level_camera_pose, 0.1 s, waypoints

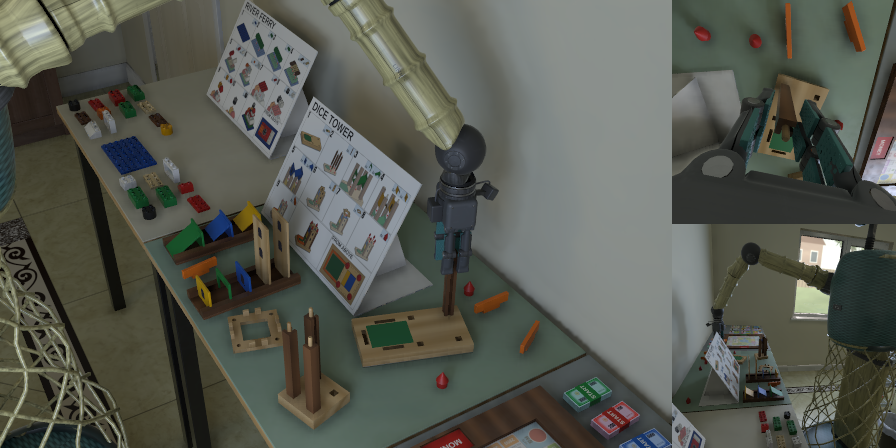R 197 979 1251, -1 100 -1, 17 -1 -99, 34. Base. Camera 1140, -1 58 81, 100 2 0
R549745563499600499517499401034 B500500500

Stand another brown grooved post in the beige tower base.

R549741563500600498517499401034
